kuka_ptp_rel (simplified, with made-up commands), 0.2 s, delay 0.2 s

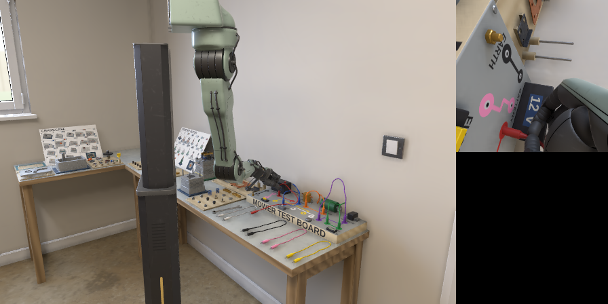R joints -61 13 67 -51 -31 -7, 492 498 76, 81 -12 -57, 14 99 0, 0, tips 23 47 129, 25 63 131, 8 54 76, -13 51 68. Torso joints 799. Base. Camera -58 -1091 671, 16 96 -23, 99 -16 0

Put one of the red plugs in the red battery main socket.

PTP_REL {A1 -1.69, A2 -1.02, A3 2.00, A4 -0.14, A5 -1.91, A6 0.50}
GRIP(5.8)
SET_thumb({thumb_x -0.9, thumb_y -1.3, thumb_z 0.5})
SET_index({index_x -0.7, index_y 2.8, index_z 0.6})
SET_middle({middle_x 0.0, middle_y 1.3, middle_z 3.9})
SET_ring({ring_x 0.1, ring_y 1.2, ring_z 2.5})
